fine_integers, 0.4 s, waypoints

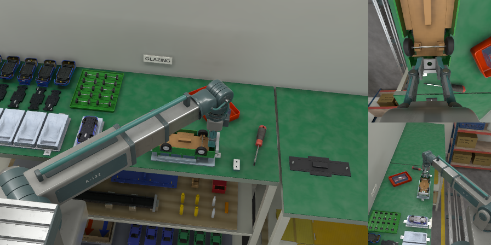R 493 -492 90, 0 0 -100, 100 0 0, 25. Base. Camera -562 -425 1337, 67 2 -74, 9 -99 5
49311,-49209,8967,-22185,-22227,8,2545,0,0,0

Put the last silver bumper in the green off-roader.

49311,-49228,8181,-22189,-22228,6,2158,1,3,0
